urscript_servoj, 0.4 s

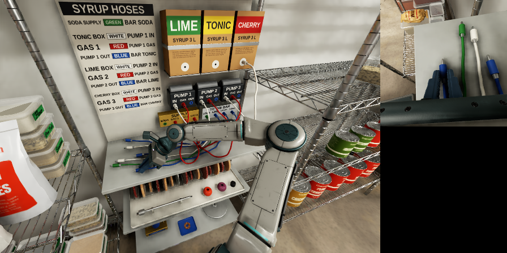R joints -115 -62 -88 120 -34 40 -45, 499 122 16, 13 70 -70, 99 -17 1, 13. Torso joints 301. Base. Head -23 34. Camera 5 115 531, 76 -33 -56, -39 -92 0
servoj([-2.0034, -1.0746, -1.5427, 2.0970, -0.5850, 0.6941, -0.7867])
rq_move(226)
set_torso([0.301])
set_base([0.000, 0.000, 0.0000])
set_head([-0.4053, 0.5938])

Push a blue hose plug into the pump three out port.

servoj([-1.9463, -1.0012, -1.4024, 2.0211, -0.5016, 0.7983, -0.7249])
rq_move(255)
set_base([0.000, 0.000, -0.0002])
